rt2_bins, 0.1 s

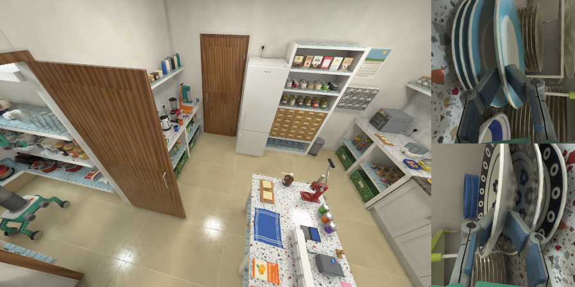R 536 -233 1099, 77 -55 -32, -26 18 -95, 8. L 534 228 1090, 76 54 -36, 30 20 93, 8. Base. Camera -640 -2677 2341, 76 7 -65, 10 -99 2

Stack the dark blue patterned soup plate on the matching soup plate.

0 128 127 125 135 139 128 254 128 128 128 121 136 128 254 128 128 128
